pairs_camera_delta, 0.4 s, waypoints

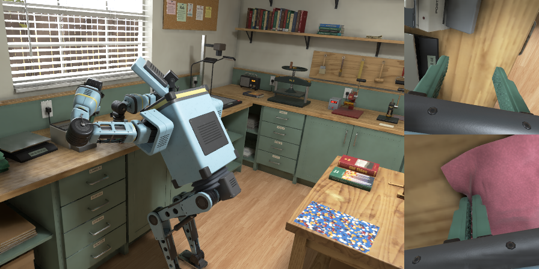R -522 29 1946, -13 92 37, 56 -24 79, 4. L -608 -73 1637, -37 78 50, 74 58 -35, 61. Base. Camera 735, 7 -94 -34

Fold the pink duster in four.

R: position x=+1 y=+2 z=+3 grip=-2 | L: position x=+0 y=+0 z=+1 | base forward=+0 left=+0 turn_left=+0.0
